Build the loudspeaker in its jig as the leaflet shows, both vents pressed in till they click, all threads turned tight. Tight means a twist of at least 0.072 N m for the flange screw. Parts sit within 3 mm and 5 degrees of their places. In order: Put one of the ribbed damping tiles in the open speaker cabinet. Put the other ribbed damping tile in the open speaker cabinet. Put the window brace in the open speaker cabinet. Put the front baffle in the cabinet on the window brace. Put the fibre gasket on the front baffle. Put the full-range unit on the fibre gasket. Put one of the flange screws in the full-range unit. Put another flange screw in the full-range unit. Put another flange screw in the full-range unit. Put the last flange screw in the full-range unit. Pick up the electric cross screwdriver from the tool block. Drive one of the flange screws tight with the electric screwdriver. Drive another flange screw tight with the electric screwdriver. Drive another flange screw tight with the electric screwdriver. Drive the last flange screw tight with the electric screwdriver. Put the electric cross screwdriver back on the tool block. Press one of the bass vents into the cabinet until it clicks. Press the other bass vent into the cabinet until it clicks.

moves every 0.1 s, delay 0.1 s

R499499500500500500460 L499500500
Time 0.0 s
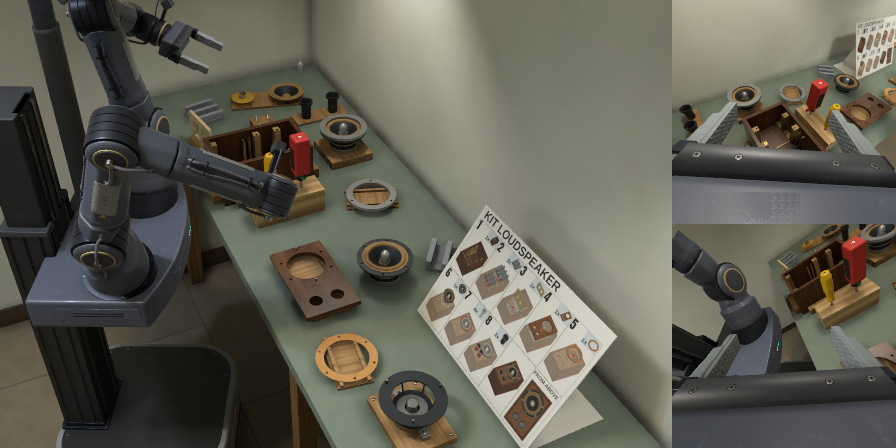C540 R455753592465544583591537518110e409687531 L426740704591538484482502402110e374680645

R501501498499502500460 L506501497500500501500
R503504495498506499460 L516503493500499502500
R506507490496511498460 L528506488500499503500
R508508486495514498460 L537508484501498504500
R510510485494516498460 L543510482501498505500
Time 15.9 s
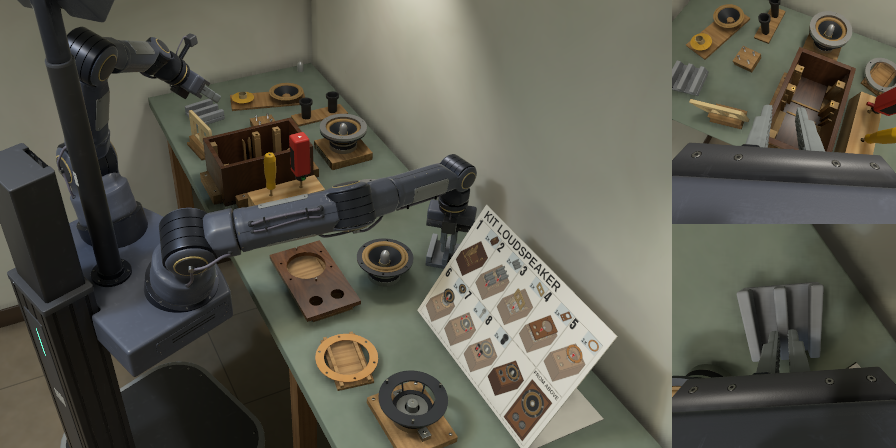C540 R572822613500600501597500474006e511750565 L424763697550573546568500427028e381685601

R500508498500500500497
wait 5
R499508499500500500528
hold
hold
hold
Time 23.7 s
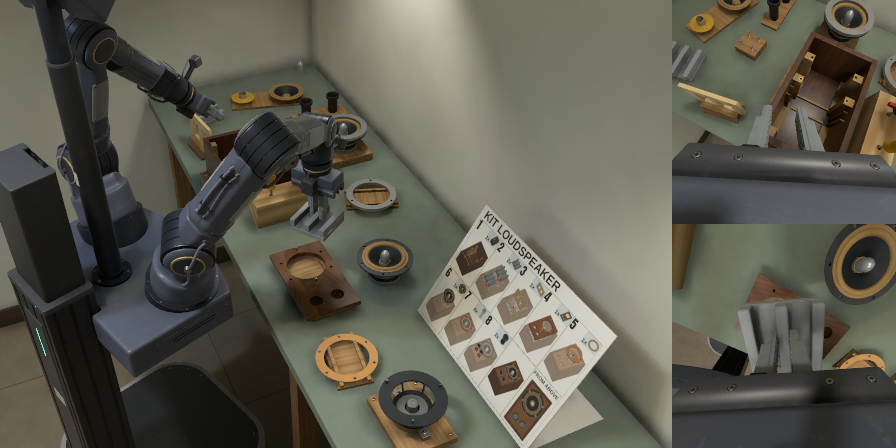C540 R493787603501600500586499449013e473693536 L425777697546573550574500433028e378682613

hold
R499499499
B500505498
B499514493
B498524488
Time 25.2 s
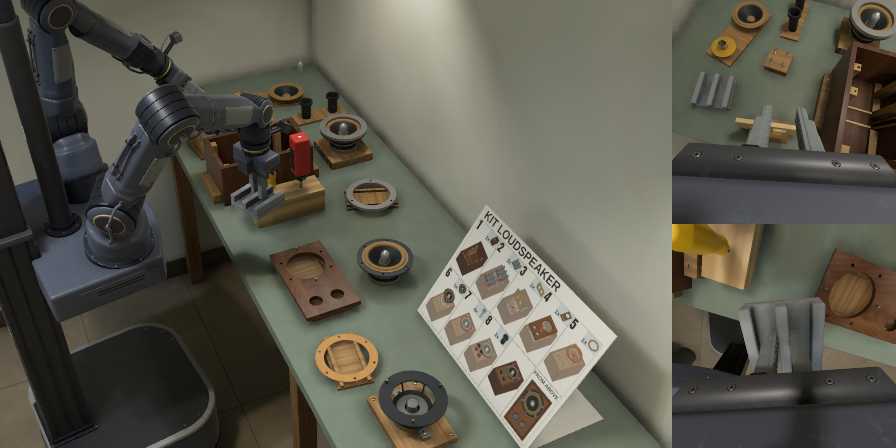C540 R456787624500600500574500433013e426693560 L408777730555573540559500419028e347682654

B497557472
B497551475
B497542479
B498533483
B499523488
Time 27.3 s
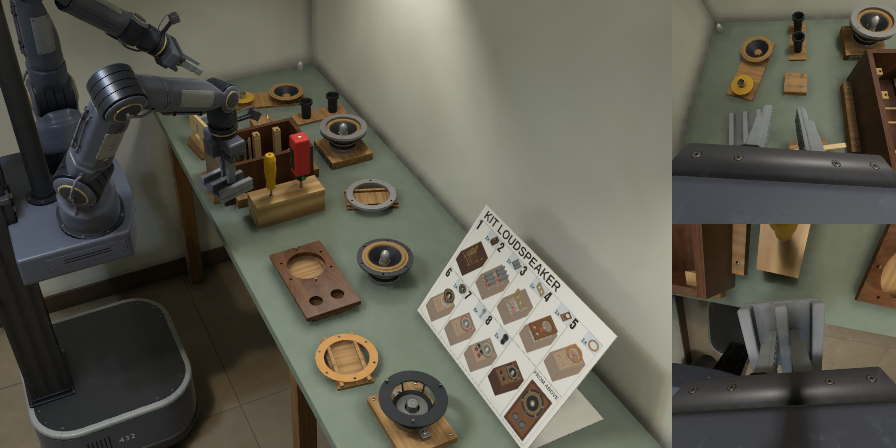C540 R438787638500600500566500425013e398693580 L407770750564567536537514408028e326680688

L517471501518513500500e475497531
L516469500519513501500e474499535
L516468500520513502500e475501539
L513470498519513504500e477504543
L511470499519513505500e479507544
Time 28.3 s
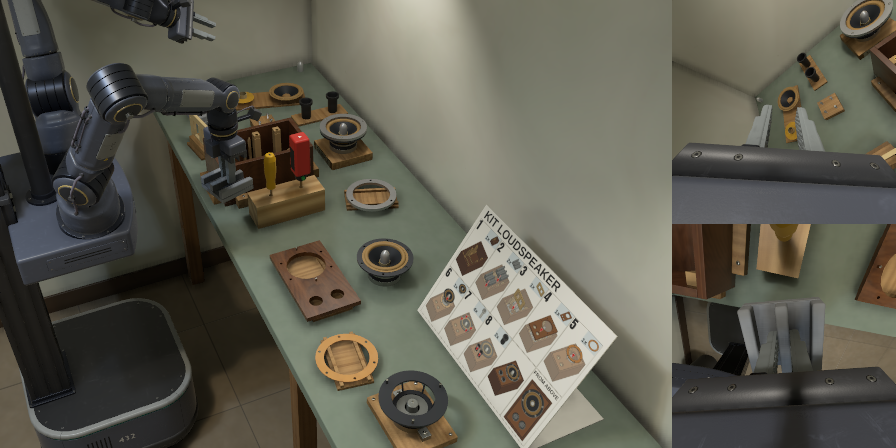C540 R438787638500600500566500425013e398694580 L418745753567558546500563422028e304685729

L468522518473472511500
L466528511467468512500
L468529501468470513500e512512526
L471526491471475515500e514511521
L474520484475479515500e514510518
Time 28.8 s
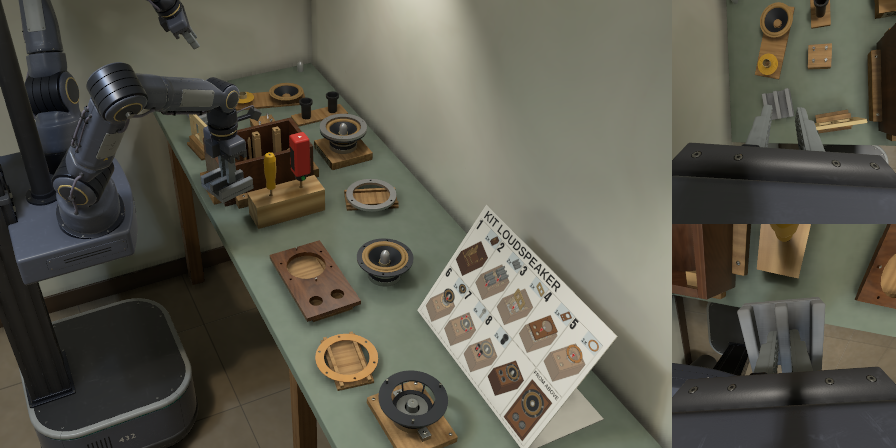C540 R438787638500600500566500425013e398693580 L403757758530590532534521408028e307691744

L479514482479484514500e514510516
L482510483482487513500e513508513
L487506486486491511500e511507509
L490503489490494508500e508505507
L494501493495497504500
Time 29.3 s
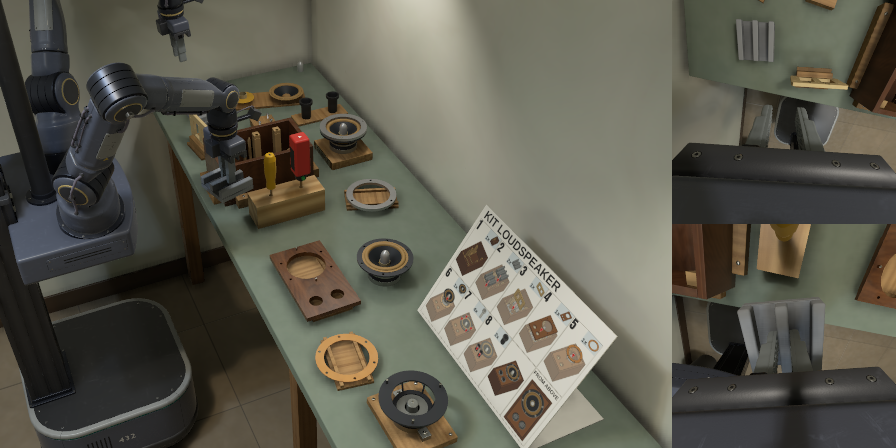C540 R438787638500600500566500425013e398693580 L394764750502600503554501416028e314696751

hold
hold
hold
L502508508
L505518518
L507528527
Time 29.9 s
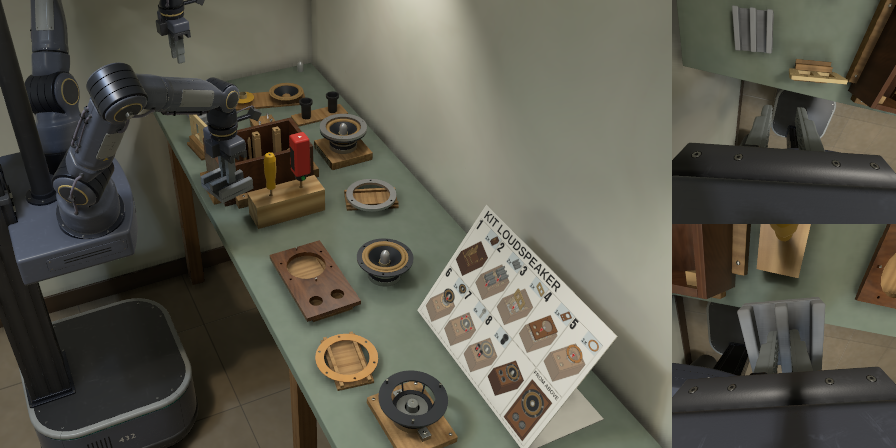C540 R438787638500600500566500425013e398693580 L393766751500600500555500417028e316698755

L509535533
L510538536500500500500
L510537537
L510536536
L509534533
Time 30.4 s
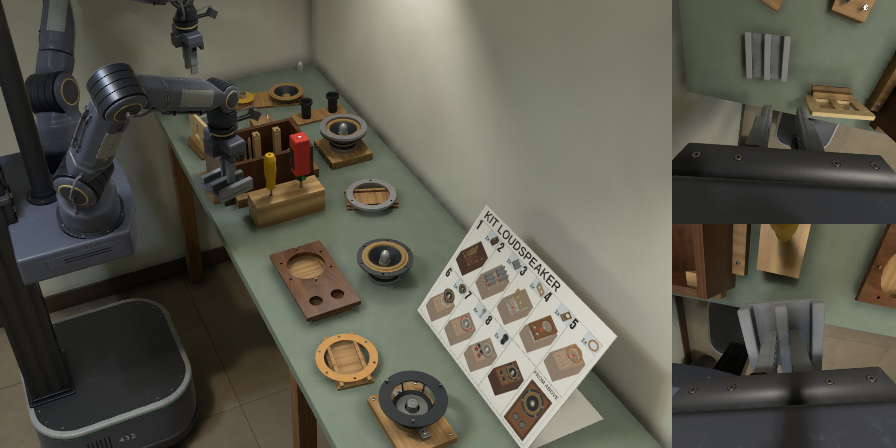C540 R438787639500600500566500425013e398693580 L399785770500600499555500417028e323711767

L507528527
L504519518
L502509509
L500503503
hold
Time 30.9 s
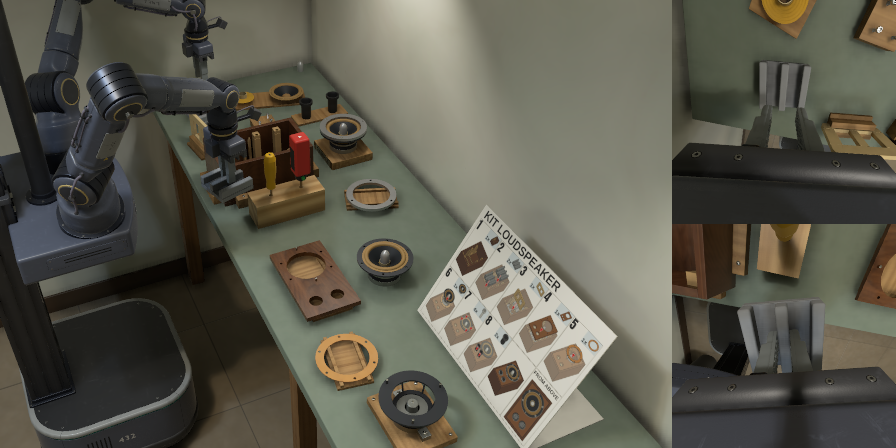C540 R438787638500600500566500425013e398693580 L402797780500600500555500417028e326718771

L499499499
hold
hold
L500498499
L500498498
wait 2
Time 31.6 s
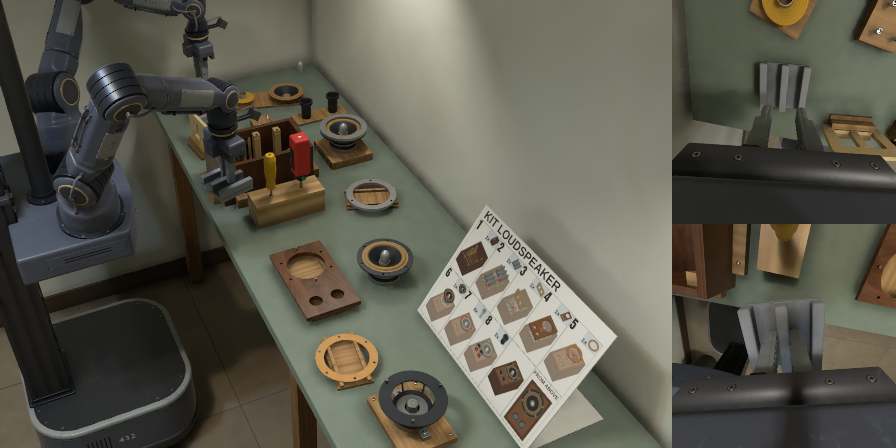C540 R438787638500600500566500425013e398693580 L402796780500600500555500417028e327718771

hold
L499512500
L499527500e504515509
L499541500e506522512
L499546500
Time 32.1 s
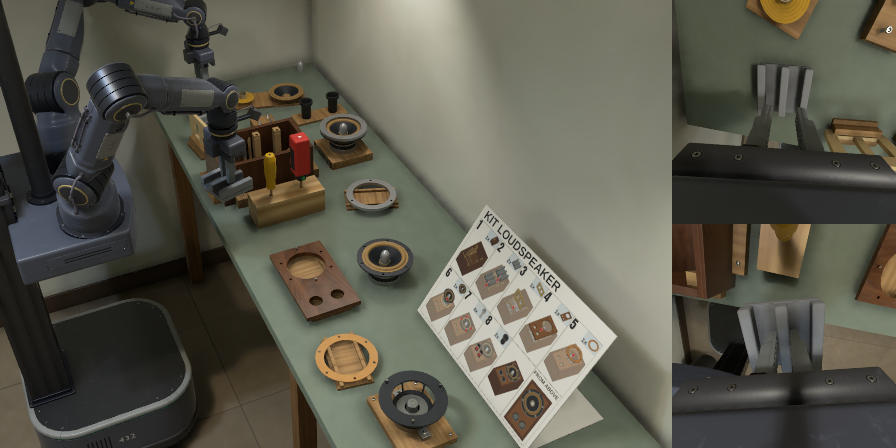C540 R438787638500600500566500425013e398693580 L402807780500600500555500417028e328723774

L499540500
L499531499
L499523499
L499518499
L500509500
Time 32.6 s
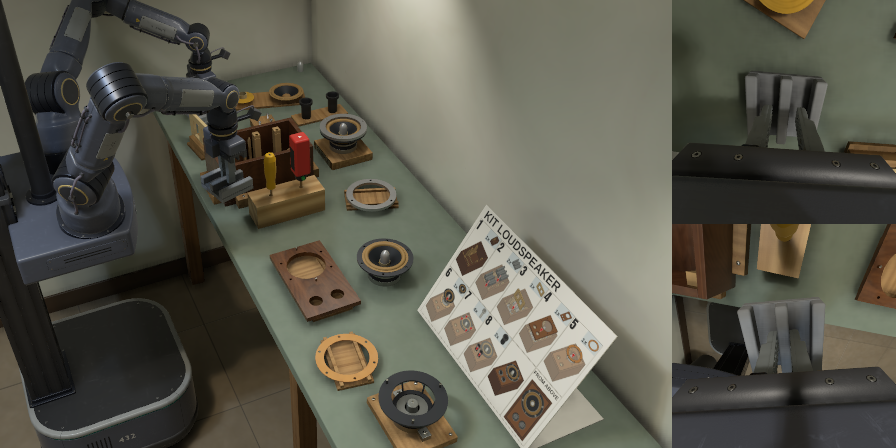C540 R438787638500600500566500425013e398693580 L402822780500600500555500417028e331730777

L500502499
hold
L499499499500500500496
hold
hold
hold
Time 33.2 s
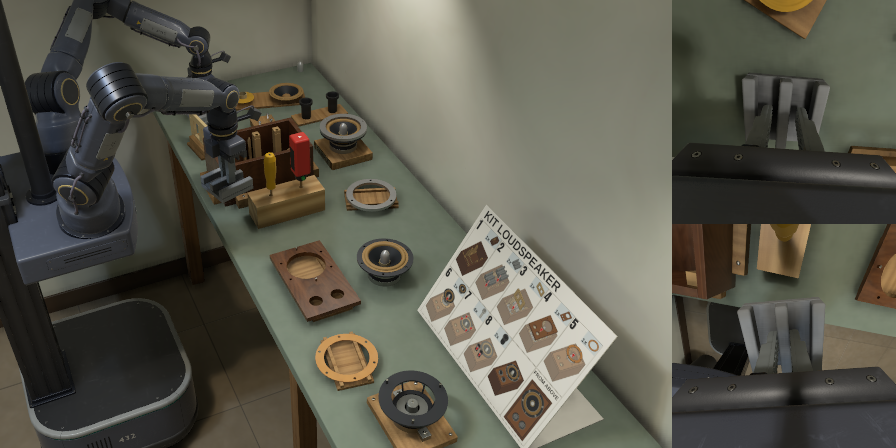C540 R438787638500600500566500425013e398693580 L402824780500600500555500417024e331731777

L499499500500500500496
hold
L499499500500500500496
hold
L500499499500500500496
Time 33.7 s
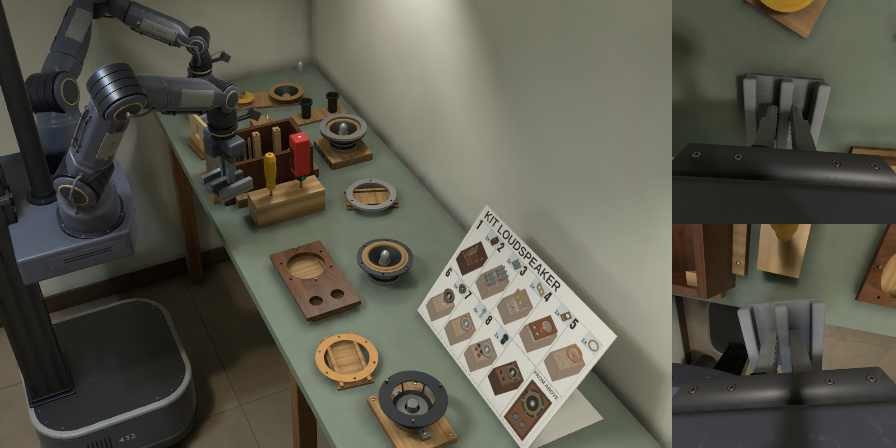C540 R438787638500600500566500425013e398693580 L402824780500600500555500417016e331731778

hold
L499499499500500500496
hold
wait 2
R490498506500502500500 L500488499
R480497514500504500500 L500475499
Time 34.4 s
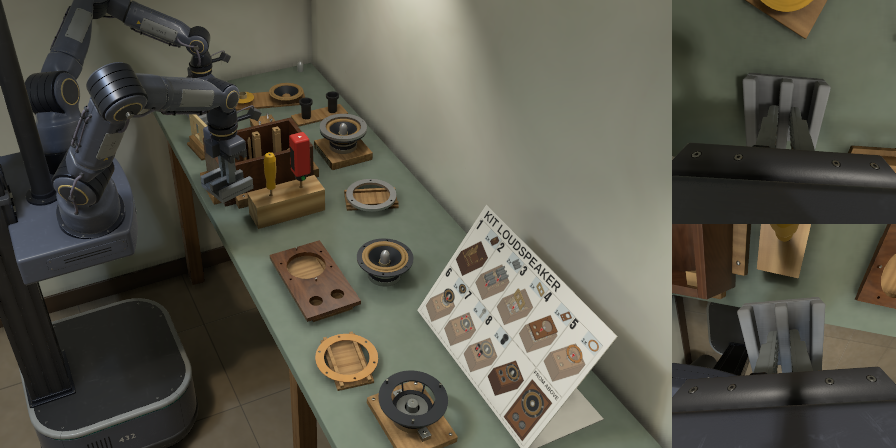C540 R437787639500600500566500425013e398693580 L402824780500600500555500417013e331731777

R476496527500506500500 L500461500
R480496538500507500500 L499454500
R493497545500507500500 L499453499e492481491
R506499549500507500500 L499454499
R518500547501506500500 L499462500
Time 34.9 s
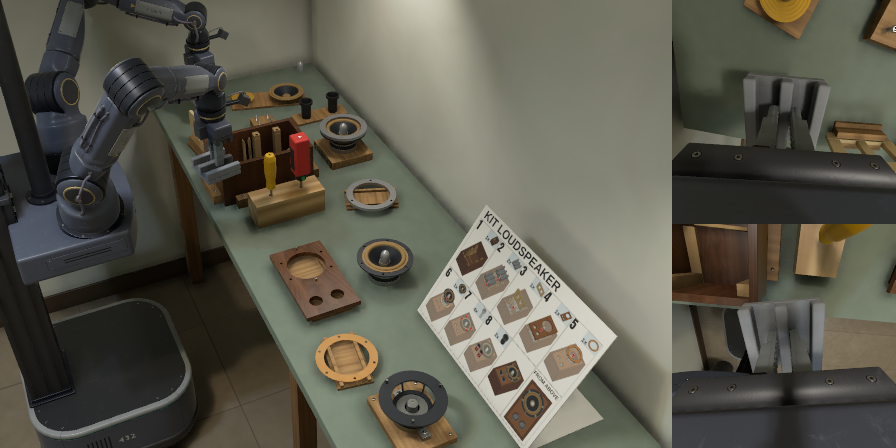C540 R430786659500600499556499417013e409697591 L402800780500600500555500417013e327720772

R525500545501505500500 L500472499
R529499543500505500500 L500485499
R530499541500505500500
R532499540501504499500
R533500539501503499500
